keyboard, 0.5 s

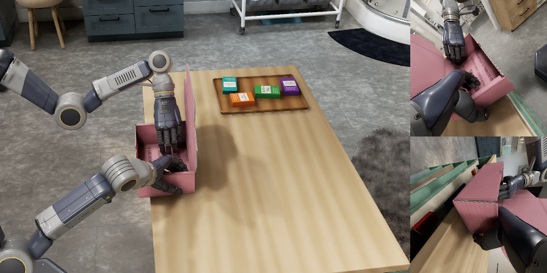R -63 899 947, 68 73 6, -9 0 100, 8, tips 15 39 123, 21 62 124, 4 62 123, -12 65 121, -27 68 109. L -113 904 1149, 5 100 4, -12 -3 99, 65, tips 16 -7 124, 21 -87 126, 5 -87 125, -12 -87 121, -26 -83 111. Base. Camera 1783, 1 61 79, 100 -1 0

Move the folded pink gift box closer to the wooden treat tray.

R> r9 s1 e1 j1 x8 thumb 1 1 0 L> d1 r15 k1 index -1 3 0
